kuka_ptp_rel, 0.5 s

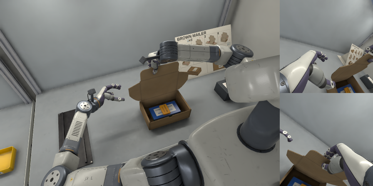R joints 88 12 -75 96 47 -97 75, 581 41 280, 9 0 -100, 100 0 9, 9, tips 15 35 125, 24 61 125, 6 59 125, -10 41 66, -22 39 60. L joints 38 61 -45 91 131 -35 8, 590 229 177, -4 -93 -36, -100 4 1, 79, tips 15 0 124, 24 -93 126, 7 -94 125, -10 -40 66, -21 -39 60. Torso joints 672. Base. Camera -62 303 868, 65 -18 -74, -33 -94 -5

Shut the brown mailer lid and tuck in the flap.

R: PTP_REL {A1 0.11, A2 -0.14, A3 0.32, A4 -0.44, A5 0.49, A6 -0.04, A7 -0.24}
R: GRIP(0.0)
R: SET_thumb({thumb_x 0.0, thumb_y 3.0, thumb_z -0.7})
R: SET_index({index_x 0.1, index_y -7.2, index_z 0.1})
R: SET_middle({middle_x 0.0, middle_y -2.5, middle_z -0.6})
L: PTP_REL {A1 8.82, A2 -10.80, A3 -4.35, A4 -10.38, A5 -6.03, A6 -1.44, A7 3.94}
L: GRIP(78.8)
SET_torso({t1 -1.2})
